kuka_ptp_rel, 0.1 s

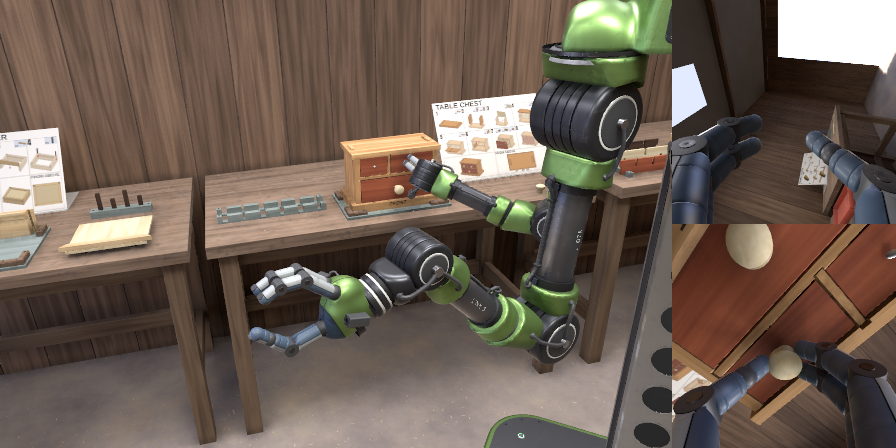R joints -3 4 107 -65 -94 12, 585 -401 955, 66 -75 1, 57 50 65, 21, tips 0 -20 145, 12 17 146, -12 18 146. L joints 55 0 135 1 -71 0, 390 664 1114, 56 79 25, 15 21 -97, 40, tips 0 29 145, 12 -28 147, -12 -28 147. Torso joints 540. Base. Camera 28 1109 1489, 45 -79 -41, -88 -47 -5

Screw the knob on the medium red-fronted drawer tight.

R: PTP_REL {A1 1.22, A2 -1.05, A3 2.04, A4 6.71, A5 3.58, A6 6.60}
R: GRIP(5.7)
